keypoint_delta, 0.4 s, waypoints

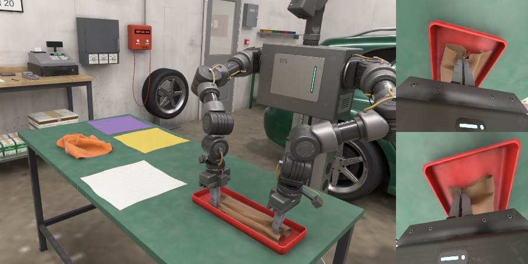R 89 571 959, 7 100 -3, 72 -3 69, 3. L 269 551 807, -10 99 10, -72 0 -69, 2. Base. Camera 1389, 2 31 95, 100 -5 0

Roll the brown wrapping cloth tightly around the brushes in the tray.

R502502503498501497504500503 L500500500503500503496500496 B500500500
